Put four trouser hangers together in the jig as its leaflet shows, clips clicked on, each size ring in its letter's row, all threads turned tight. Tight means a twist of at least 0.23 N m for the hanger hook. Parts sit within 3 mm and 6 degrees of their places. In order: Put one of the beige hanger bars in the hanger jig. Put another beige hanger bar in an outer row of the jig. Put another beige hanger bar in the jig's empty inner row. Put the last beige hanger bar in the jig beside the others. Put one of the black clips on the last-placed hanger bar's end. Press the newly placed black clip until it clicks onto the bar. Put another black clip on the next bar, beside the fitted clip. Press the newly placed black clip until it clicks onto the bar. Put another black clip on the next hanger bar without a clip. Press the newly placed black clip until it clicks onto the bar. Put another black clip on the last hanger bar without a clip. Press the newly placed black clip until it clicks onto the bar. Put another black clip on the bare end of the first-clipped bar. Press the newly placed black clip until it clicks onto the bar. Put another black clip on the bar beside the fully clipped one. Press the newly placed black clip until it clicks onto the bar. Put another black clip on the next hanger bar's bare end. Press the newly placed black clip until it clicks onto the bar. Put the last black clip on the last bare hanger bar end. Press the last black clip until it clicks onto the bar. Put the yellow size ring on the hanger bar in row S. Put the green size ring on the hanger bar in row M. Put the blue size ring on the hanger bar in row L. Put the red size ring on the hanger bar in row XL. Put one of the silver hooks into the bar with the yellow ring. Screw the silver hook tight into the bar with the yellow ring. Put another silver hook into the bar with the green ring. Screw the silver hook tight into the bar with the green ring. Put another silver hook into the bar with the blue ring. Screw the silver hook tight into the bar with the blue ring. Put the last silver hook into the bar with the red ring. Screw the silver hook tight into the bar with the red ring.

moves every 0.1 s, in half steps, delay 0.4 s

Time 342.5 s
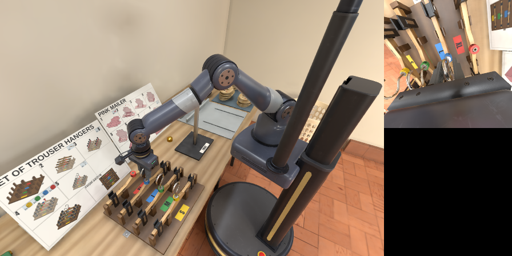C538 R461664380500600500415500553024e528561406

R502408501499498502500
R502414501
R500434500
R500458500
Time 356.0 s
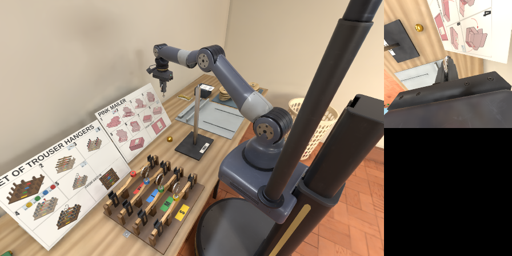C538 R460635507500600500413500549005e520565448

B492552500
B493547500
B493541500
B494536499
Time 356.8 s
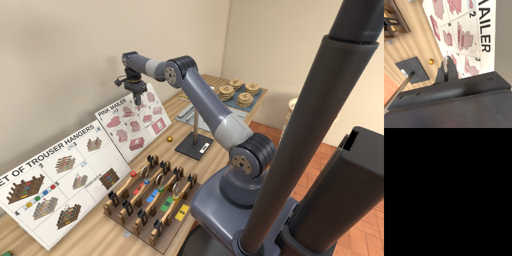C538 R434635470500600500413500549005e494565411

hold
hold
hold
hold
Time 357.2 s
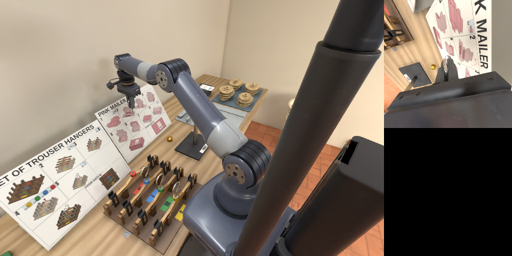C538 R429635464500600500413500549005e489565405

hold
R505500487500498500500
R508502471500496500500
R513502449500494500500
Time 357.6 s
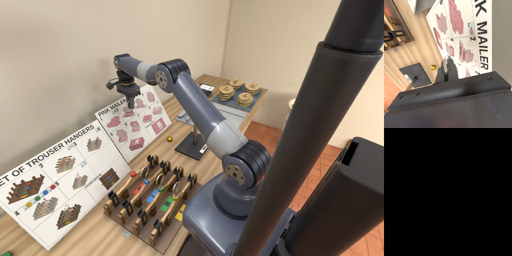C538 R429635463500600500413500549005e489565404

R519506430500492500500
R523508410500490500500
R524512395500488500500
R526512385500486500500
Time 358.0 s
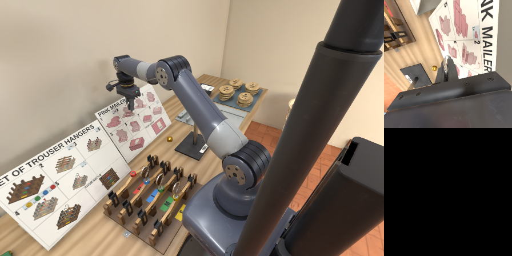C538 R431636457500600500412500547005e491558401

R526512385498486499500
R526512385498486499500
R526512387498486499500
R527512388500488500500
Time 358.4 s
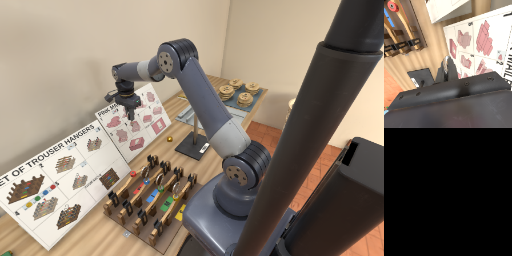C538 R435638436500600501408500539005e495543388

R527512390500488500500
R523510403498488499500
R520508422498490499500
R515506443498494499500
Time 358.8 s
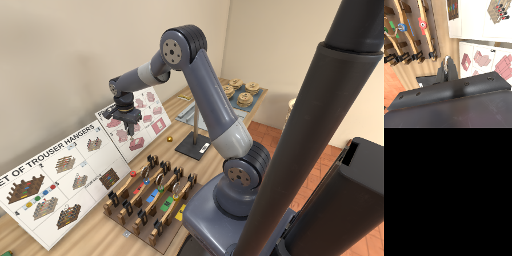C538 R441642411500600501404500529005e500534376

R508504464500496500500
R504502484
hold
hold
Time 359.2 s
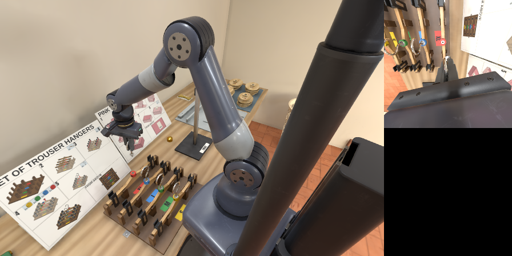C538 R445644394500600500402500522005e503529367

hold
hold
hold
R504500502
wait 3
R502510496
